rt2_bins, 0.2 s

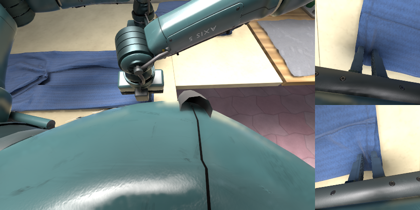R 301 100 798, 17 5 -98, 26 -97 0, 16. L 496 142 797, -7 -3 -100, -25 97 -1, 17. Base. Head 12 62. Camera 92 13 1155, 46 10 -88, 21 -98 0

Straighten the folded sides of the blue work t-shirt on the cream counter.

0 129 124 128 129 128 128 180 129 124 129 128 127 128 179 128 128 128 128 128
